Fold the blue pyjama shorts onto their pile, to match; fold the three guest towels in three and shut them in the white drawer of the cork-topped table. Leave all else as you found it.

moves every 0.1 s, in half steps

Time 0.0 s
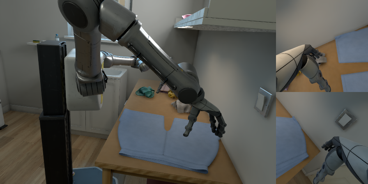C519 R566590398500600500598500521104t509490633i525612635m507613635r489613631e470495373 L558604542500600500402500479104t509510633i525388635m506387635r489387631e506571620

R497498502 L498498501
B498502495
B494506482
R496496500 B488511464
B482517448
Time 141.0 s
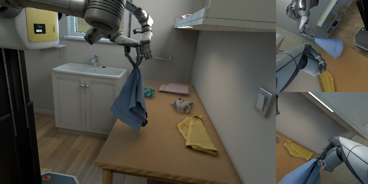C519 R505548474530595496592470477000t516537633i524550634m506550635r489551632e477496394 L520547535531595496523496597000t518455634i525444635m507446635r489444632e449458605

Rt503531486
Rt503531486
Rt503531486
Rt503531486
R498494497t503531486 L496498498498498501500t499502500i500499500m500497501r500497500
R498490497498496501500t503531486 L496500498493496504500t497514501i501487501m500488501r500488501
R498484497498490501500t503531486 L497502499491494508500t496523501i500477501m501477501r500475501
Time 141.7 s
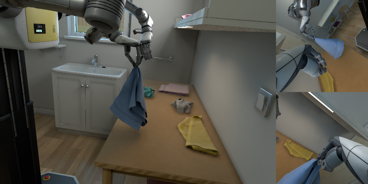C519 R505547473530595496593470479000t516537633i524550634m506550635r489551632e477495394 L520548535529596494522500598010t516463634i526436636m507438636r489436632e449459605

R495480496497486502500t503531486 L500504500488492510500t496525500i500479500m500476500r500474500
R496476493497484502500t503531486 L500506500485490514500i499483499m499485499r500483499
R496476493497484502500t503531486 L497508499483488515500m499490499
R497474492497484502500t503531486 L497508499483488515500m500495500r500498499
R497476495498484504500t503531486 L498506501485490514500
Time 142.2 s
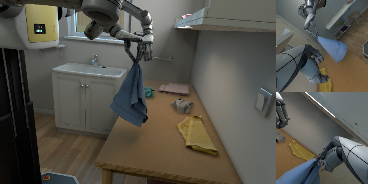C519 R505541473529596497596471493000t516537633i524550634m506550635r489551632e476489389 L520550535518597483511515598053t513484634i525414635m506415635r489414631e450463605

R497476495498484504500t503531486e494468475 L498506501485490514500
R496476493497484502500t503531486 L500508500485488514500e505532504
R496474493497484502500t503531486 L498510501483488515500e504540507
R496474493498484504500t503531486 L498508501482490513500e503544508
R496476493498484504500t503531486 L498508501484490512500e501540506
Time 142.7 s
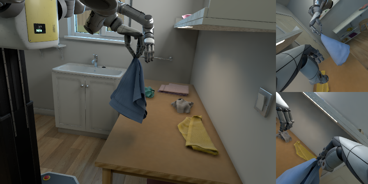C519 R504536472526597498596474508000t516537633i524550634m506550635r489551632e475482383 L520553536508595471500529596054t513484634i525414635m507415635r489414631e450470607

R496476493497484502500t503531486 L497510499485488514500e503542505
R497474492497484502500t503531486 L497508499485488514500e499538506
R497474495497484502500t503531486 L496508500485490514500e500540504
R496476493498484504500t503531486 L496508500483490515500e502544503
R496476493498484504500t503531486 L497510502483488515500e498542504
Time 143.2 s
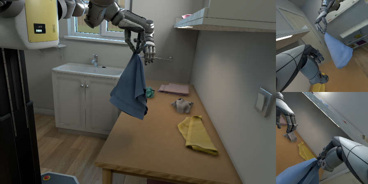C519 R504531470524597498595477522000t516537633i524550634m506550635r489551632e473476377 L520555536499591459486541590054t513484634i525414635m507415635r489414631e449480609

R497476492497484502500t503531486 L497510502484488512500e500542504
R497476495497484502500t503531486 L496510500484490512500e498544504
R496474493497484502500t503531486 L496510500483490515500e498544504
R496476493496484505500t503531486 L496510500483488515500e493546504
R497474492496484505500t503531486 L496508500485488514500e492548503
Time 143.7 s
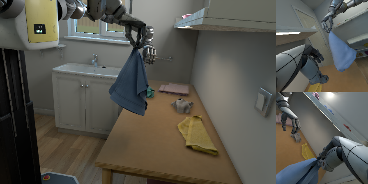C519 R504525469521598498591481536000t516537633i524550634m506550635r489551632e470471372 L520558536493584446471550581054t513484634i525414635m507415635r489414631e447489611

R496476493498484504500t503531486 L496510500485490514500e489556502
R497476492497484502500t503530486 L496510500484490512500e491552501
R496478493497484502500t503530486 L496512500484488512500e487554501
R497476492497484502500t503530486 L496510500483488515500e490552499
R496474493497484502500t503530487 L496510500483488515500e489550497
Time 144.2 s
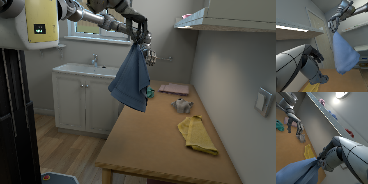C519 R504520468520598498585484549000t516537633i524550634m506550635r489551632e466465367 L519560536488574434457556570054t513484634i525414635m507415635r489414631e442501612

R496476493498484504500t503530487 L494512499485488514500e486552497
R496476493498484504500t503530487 L496510500485488514500e483554496
R496476493497482502500t503530487 L496510500485490514500e487550494
R497476492497482502500t503530487 L494510499486490516500e489550493
R497476492497482502500t503530487 L496510498487492517500e490544492
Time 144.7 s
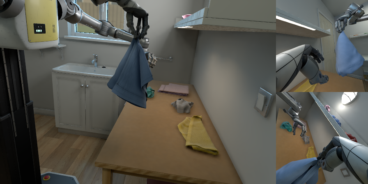C519 R504515467517598498577488562000t516538633i524550634m506550635r489551632e463460363 L518563536486563424443558558054t513484634i525414635m507415635r489414631e438513612

R497476492497480502500t503530487 L495512496488492519500e492542491
R496474493498480501500t503530487 L495510496488492519500e494538490
R496474493499480503500t503530487 L494512494488492519500e491540489
R493476493498480504500t503530487 L493510493488492519500e488542489
R493476493497480502500t503530487 L492510491488492519500e488542489
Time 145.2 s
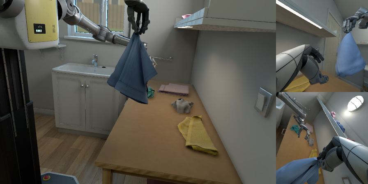C519 R503509466516599498565491576000t517538633i524550634m506550635r489551632e459454360 L518566535481552417430552548054t513484634i525414635m507415635r489414631e434523610

R496476493498480501500t503530487 L492510491488494519500e490538488
R496476493499480503500t503530487 L492510491488494519500e490536488
R495476492498480504500t503530486 L493512488489492521500e489540486
R495476492497480502500t503530486 L493510488491492520500e484540486
R493476493498480501500t503530487 L492512486490492518500e483540485
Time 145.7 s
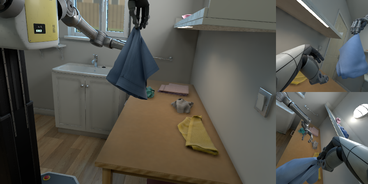C519 R503504464514599499551494586000t517538633i524550634m506550635r489551632e455449358 L516569533478540411419543539054t513484634i525414635m507415635r489414631e429532608

R493476493498478501500t503530487 L490512488488492519500e483538485
R493476493497478502500t503530487 L489512486488492519500e483538485
R495476492497480502500t503530487 L490512485488492519500e482538483
R494476494498480504500t503530487 L491510482488492519500e482538483
R496476493498480504500t503530487 L489512483489494521500e482536483
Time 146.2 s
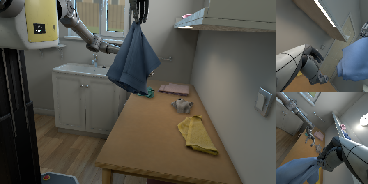C519 R502499463512599500534496594000t517538633i524550634m506550635r489551632e453446358 L515572529478526406410531529054t513484634i525414635m507415635r489414631e424541604

R493478493497480502500t503530486 L488510481489494521500e481536481
R493476493498480501500t503530486 L489512483489492521500e478534481
R492476491498480501500t503530487 L488512481490492518500e478534481
R492476491497480502500t503530487 L488512481490492518500e478534481
R493476493497480502500t503530487 L488510481488492519500e479534478
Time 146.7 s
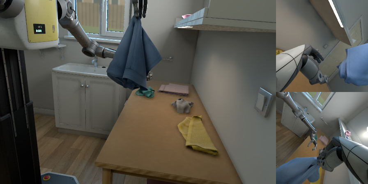C519 R501493461511599499516499599000t517538633i524550634m506550635r489551632e453446358 L513575525481514403404517521054t513484634i525414635m507415635r489414631e418549600

R494476494498480504500t503530486 L486512481488492519500e481528481
R495476492498480504500t503530486 L488512481488492519500e483524485
R495478492497480502500t503530487 L488512481489494521500e482524483
R493480493497482502500t503530487 L488508481490494518500e485522483
R494482494498486501500t503530487 L489506486494496513500
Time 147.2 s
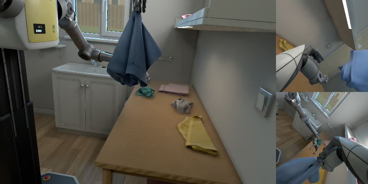C519 R500489460509600499500501600000t517538633i524550634m506550635r489551632e455447360 L510578520485501401401502515054t513484634i525414635m507415635r489414631e412556596

R495488496498492501500t503530487 L492504491495496508500
Rt503530486
Rt503530486
Rt503530487
Rt503530487
Rt503530487
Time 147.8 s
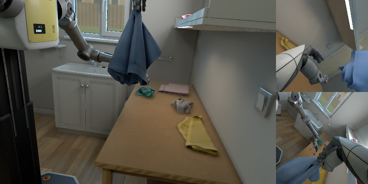C519 R500488460509600499497501600000t517538633i524550634m506550635r489551632e456447360 L510578520487499401401500513054t513484634i525414635m507415635r489414631e411556596

Rt503530486
Rt503530486
Rt503530487
Rt503530487
Rt503530487
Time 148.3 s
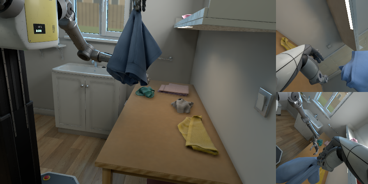C519 R500488460509600499497501600000t517538633i524550634m506550635r489551632e456447360 L510578520487500401401500513054t513484634i525414635m507415635r489414631e411556596

Rt503530487
R496496498500498500500t503530487
R496496498500496500500t503530486
R496494498500492500500t503530486
R496492498498486501500t503530487
R496490498499482503500t503530487
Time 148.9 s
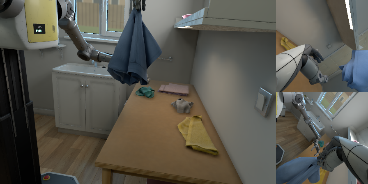C519 R500487460508600499490502599000t517538633i524550634m506550635r489551632e457448361 L510578520487500401401500513054t513484634i525414635m507415635r489414631e411556596

R496490498499482503500t503530487
R498490497499482503500t503530486
R496490498498480501500t503530486
R496490498500480500500t503530487
R496490498501482502500t503530487
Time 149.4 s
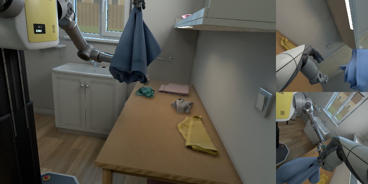C519 R500485460507600500473502596000t517538633i524550634m506550635r489551632e460450364 L510578520487500401401500513054t513484634i525414635m507415635r489414631e411556596

R496488498499482503500t503530487
R496490498498482501500t503530486e514500522
R496490498498480501500t503530486e511498521
R496490498499480503500t503530487
R496488498499482503500t503530487
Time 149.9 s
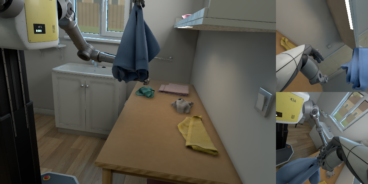C519 R500483460505600501457501590000t517538633i524550634m506550635r489551632e463451369 L510578520487499401401500513054t513484634i525414635m507415635r489414631e411556596

R498488497498482501500t503530487
R496490498498482501500t503530486
R496490498499480503500t503530486
R496490498499480503500t503530487
R496490498498482501500t503530487
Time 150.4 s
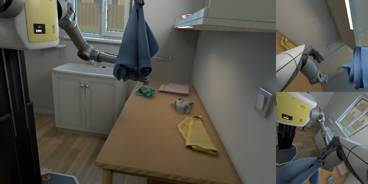C519 R500481460503600501443501582000t517538633i524550634m506550635r489551632e466452374 L510578520487500401401500513054t513484634i525414635m507415635r489414631e411556596

R498490497498482501500t503530486
R496490498498480501500t503530486
R496490498499480503500t503530487
R496490498499482503500t503530487
R496490498498482501500t503530487
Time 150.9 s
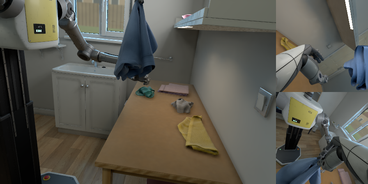C519 R500480460501600501430500571000t517538633i524550634m506550635r489551632e468453379 L510578520487500401401500513054t513484634i525414635m507415635r489414631e411556596

R496490498498482501500t503530486
R496490498498482501500t503530486e508494528
R496490498498484501500t503530486
R496492498498488501500t503530487
Rt503530487
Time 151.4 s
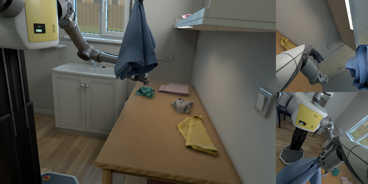C519 R500478460500600500421500561000t517538633i524550634m506550635r489551632e470452384 L510578520487499401401500513054t513484634i525414635m507415635r489414631e411556596

Rt503530487
Rt503530486
Rt503530486
Rt503530486
R496496498t503530487
Rt503530487
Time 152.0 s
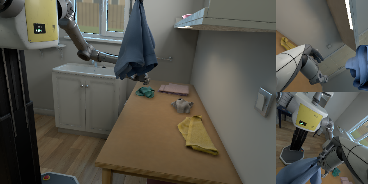C519 R501478460500600499421500561000t517538633i524550634m506550635r489551632e470452384 L510578520487500401401500513054t513484634i525414635m507415635r489414631e411556596

Rt503530486
R495496496t503530486
Rt503530487
Rt503530487
Rt503530487
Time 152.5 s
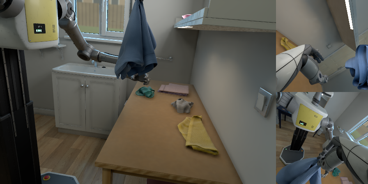C519 R500478460500600499421500561000t517538633i524550634m506550635r489551632e470452384 L510578520487500401401500513054t513484634i525414635m507415635r489414631e411556596

Rt503530486
Rt503530486
Rt503530486
Rt503530487
Rt503530487
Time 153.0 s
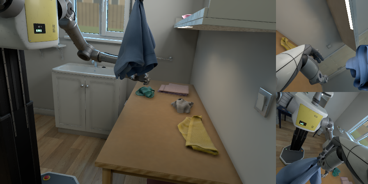C519 R500478460500600499421500561000t517538633i524550634m506550635r489551632e470452384 L510578520487500401401500513054t513484634i525414635m507415635r489414631e411556596

Rt503530486
Rt503530486
Rt503530486
Rt503530487
Rt503530487
Rt503530486
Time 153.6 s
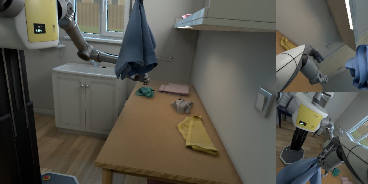C519 R500478460500600499421500561000t517538633i524550634m506550635r489551632e470452384 L510578520487500401401500513054t513484634i525414635m507415635r489414631e411556596

Rt503530486
Rt503530486
Rt503530487
Rt503530487
Rt503530486
R496496498502504499500t503530486
R496496498503508501500t503530486
R498496497503516501500t503530487
R501496497503520501500t503530487
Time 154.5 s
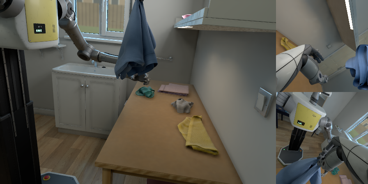C519 R501478460500600501425499566000t517538633i524550634m506550635r489551632e469452382 L510578520487499401401500513054t513484634i525414635m507415635r489414631e411556596

R501496497503522501500t503530486
R500496496504524502500t503530486
R500496496506524501500t503530486
R500496496504524500500t503530487e488494477
R501494497504522500500t503530487
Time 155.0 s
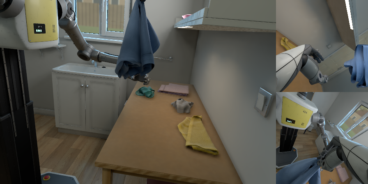C519 R502478460499600504440496580000t517538633i524550634m506550635r489551632e467452376 L510578520487500401401500513054t513484634i525414635m507415635r489414631e411556596

R501494497504522502500t503530487
R501494497504524502500t503530487
R500496496503524501500t503530487
R500496496504524500500t503530487
R500496496506522501500t503530487
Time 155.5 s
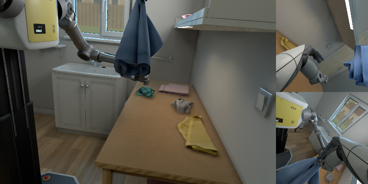C519 R503477460499600507458493590000t517538633i524551635m506550635r489551632e464452370 L510578520487500401401500513054t513484634i525414635m507415635r489414631e411556596

R501496494504524502500t503530487
R500496496503524501500t503530487
R501496497503524501500t503530487e486492481
R499496498506522501500t503530487
R500496496506522501500t503530487
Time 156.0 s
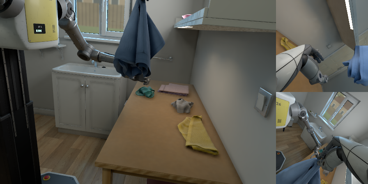C519 R504477460499599510477490597000t517538633i524551635m506550635r489551632e460450365 L510578520487499401401500513054t513484634i525414635m507415635r489414631e411556596

R501496494503524501500t503530487
R500496496503524501500t503530487 L498498497
R500494496503524501500t503530487
R500496496504522500500t503530487e484488486
R501496497504522500500t503530487
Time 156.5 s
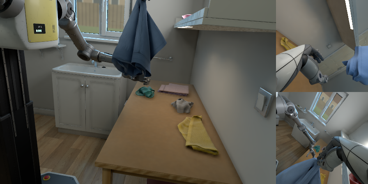C519 R505477459500599513498487599000t517538633i524551635m506550635r489551632e456448360 L510578520487499401401500513054t513484634i525414635m507415635r489414631e411556596

R499496498504524500500t503530487
R498494497503524501500t503530487
R500494496503522498500t503530487
R500496496503522498500t503530487
R498496497503524498500t503530487
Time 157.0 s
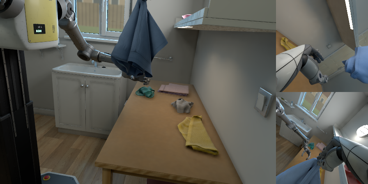C519 R506476459504599516518484597000t517538633i524551635m506550635r489551632e451444356 L510578520487500401401500513054t513484634i525414635m507415635r489414631e411556596

R498496497503524498500t503530487
R498494497503524498500t503530487e481476493
R499496498503524498500t503530487
R501496497503524498500t503530487
R500498496503522498500t503530487
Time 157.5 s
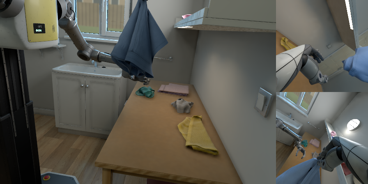C519 R507476459508598517538481591000t517538633i524551635m506550635r489551632e446439354 L510578520487499401401500513054t513484634i525414635m507415635r489414631e411556596

R500496496502522499500t503530487
R500496496502524499500t503530487
R499494498503524498500t503530487e483476503
R499496498502524496500t503530487
R499496498502524496500t503530487
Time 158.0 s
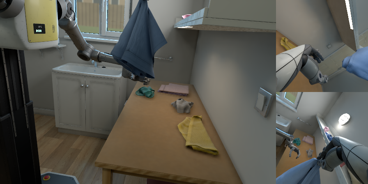C519 R508476459513598517555479580000t517538633i524551635m506550635r489551632e441433354 L510578520487500401401500513054t513484634i525414635m507415635r489414631e411556596

R498496497503524498500t503530487
R498496497503522498500t503530487
R500496496503524498500t503530487
R501496497503524498500t503530487
R501496497503524498500t503530486
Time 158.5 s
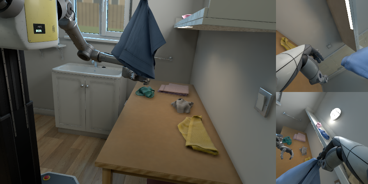C519 R509475459518597516571476566000t517538633i524551635m506550635r489551632e440431354 L510578520487500401401500513054t513484634i525414635m507415635r489414631e411556596

R499496498502522499500t503530486
R499496498502522499500t503530487
R499496498502520499500t503530487
R498498497502514499500t503530487
R496498498502508499500t503530487e501496506
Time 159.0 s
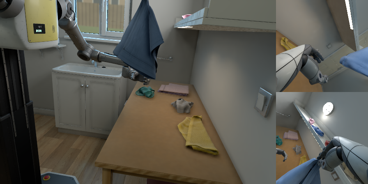C519 R510475459522597514581474553000t517538633i524551635m506550635r489551632e441430356 L510578520487499401401500513054t513484634i525414635m507415635r489414631e411556596

Rt503530487
R496496498t503530487
Rt503530486
Rt503530486
Rt503530487
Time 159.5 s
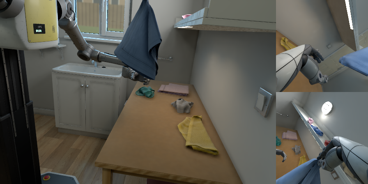C519 R510475459522596514582474551000t517538633i524551635m506550635r489551632e441430356 L510578520487500401401500513054t513484634i525414635m507415635r489414631e411556596

Rt503530487
Rt503530487
Rt503530486
Rt503530486
Rt503530487 L502504499504498500500
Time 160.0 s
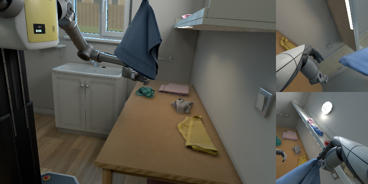C519 R510475459522596514582474551000t517538633i524551635m506550635r489551632e441430356 L510578520487500401401500513054t513484634i525414635m507415635r489414631e411556596

Rt503530487 L509512499512494497500
Rt503530487 L517520501521488492500
Rt503530486 L525526503529482486500
Rt503530486 L534528509538476481500e504490507
Rt503530487 L541522517542470473500
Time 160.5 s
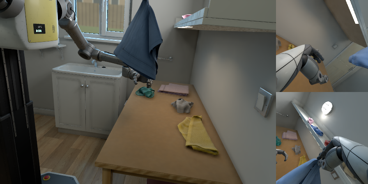C519 R510475459522596514582474551000t517538633i524551635m506550635r489551632e441430356 L517585521499520402400507502054t513484634i525414635m507415635r489414631e412554598

Rt503530487 L546508521543468463500
Rt503530487 L548484524543466452500e508482516
Rt503530486 L545456523542466443500e509482518
Rt503530486 L534424516537468432500e506478517
Rt503530487 L517392508530472424500e506476517
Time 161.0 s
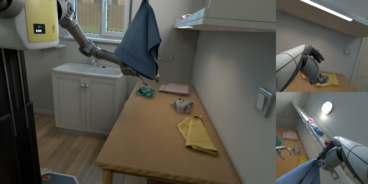C519 R510475459522596514582474551000t517538633i524551635m506550635r489551632e441430356 L530580528541544420415551485054t513484634i525414635m507415635r489414631e413549602

Rt503530487 L494368499520478419500e503478517
Rt503530487 L469350491511484415500e501480513
Rt503530486 L442344482502490414500e501480513
Rt503530486 L419348475496498418500e504480514
Rt503530487 L403358473490504424500e506482513
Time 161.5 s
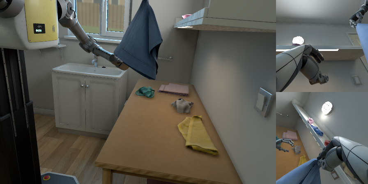C519 R510475459522596514582474551000t517538633i524551635m506550635r489551632e441430356 L523543526572509431472594483054t513484634i525414635m507415635r489414631e412543607

Rt503530487 L392374475487510430500e506482510
Rt503530487 L391394481485512439500e507484507
Rt503530486 L401418484484514449500e508488505
Rt503530486 L418440490487512461500e508494502
Rt503530487 L441458492490510473500e507498500
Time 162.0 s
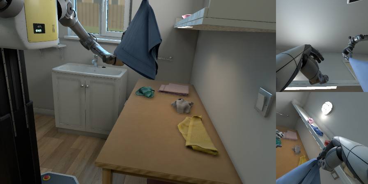C519 R510475459522596514582474551000t517538633i524551635m506550635r489551632e441430356 L498517522560469427517595473054t513484634i525414635m507415635r489414631e411538610

Rt503530487 L466478495493506485500e507500500
Rt503530487 L485490498e508502497
Rt503530486 Le505502497
Rt503530486
Rt503530487
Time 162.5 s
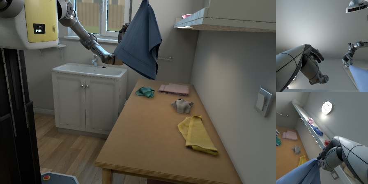C519 R510475459522596514582474551000t517538633i524551635m506550635r489551632e441430356 L494514522556463426522593470054t513484634i525414635m507415635r489414631e412538610

Rt503530487
R496494498t503530487 L495502496499500498500t499503500i500497500m500496500r500497500
R496490498t503530486 L494510494t499507500i500493500m500493500r500493500
R496484498t503530486 L494522490497500495500t498509500i500491500m500490500r500490500
R495478496t503530487 L492530486494500494500t498510500i500490500m500490500r500490500
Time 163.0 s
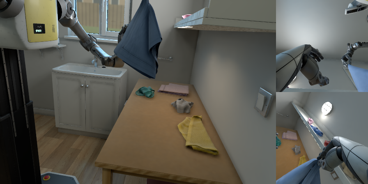C519 R510474459522596514582474551000t517538633i524551635m506550635r489551632e440429356 L493517521556460427524592468070t512492634i525406635m507406635r489405631e412540608

R495476496t503530487 L489534483494502494500t498511500i500490500m500489500r500490500
R495476496t503530487 L488536481494502494500t498511500i500489500m500489500r500490500
R496476498t503530486 L488534481494500494500t498511500i500493501m500489500r500490500
R496476498t503530486 L489532479491500494500t499509499i500495501m500491500r500490500
R496478498t503530487 L489530479491500494500i500496500
